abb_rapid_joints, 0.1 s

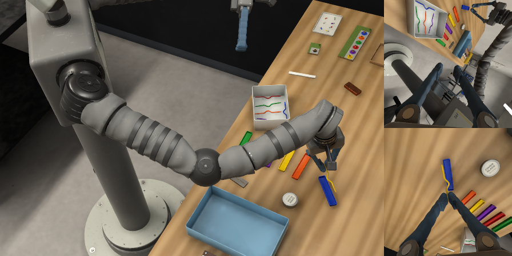R joints 61 43 -47 62 97 -110 -42, 664 -446 85, 14 2 -99, -99 7 -14, 2. L joints 66 20 -50 74 -108 112 -2, 547 -17 244, -34 -73 -60, -10 -60 79, 30. Camera 194 -1144 1307, 8 62 -78, 96 -26 -11
T_ROB_R: MoveAbsJ [60.9,43.4,-47.1,62.3,96.8,-109.8,-41.9], vmax, fine, tool0;
T_ROB_R: g_MoveTo 2.0;
T_ROB_L: MoveAbsJ [65.8,20.2,-49.7,73.9,-107.8,111.5,-1.9], vmax, fine, tool0;
T_ROB_L: g_MoveTo 30.0;

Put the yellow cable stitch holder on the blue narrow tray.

T_ROB_R: MoveAbsJ [60.3,41.4,-47.4,57.9,92.7,-106.1,-43.5], vmax, fine, tool0;
T_ROB_R: g_MoveTo 0.0;
